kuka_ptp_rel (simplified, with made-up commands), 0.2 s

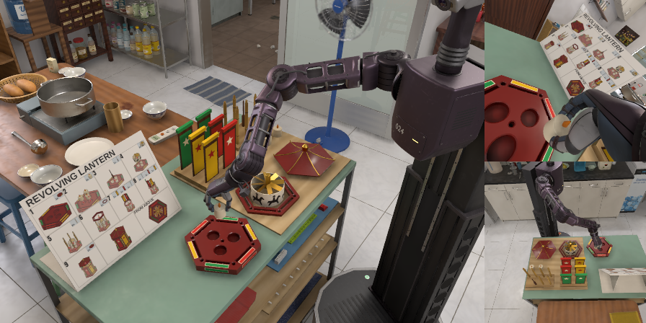R joints 80 35 -119 79 43 -56 104, 588 -219 104, -1 0 -100, 87 -49 0, 30, tips 13 14 105, 20 57 106, 5 57 105, -9 35 47, -18 35 43. Torso joints 781. Base. Camera 894 700 1049, -30 -72 -62, -92 39 0

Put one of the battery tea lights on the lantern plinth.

PTP_REL {A1 -1.86, A2 -6.17, A3 0.41, A4 -6.29, A5 0.44, A6 3.41, A7 -4.36}
GRIP(15.2)
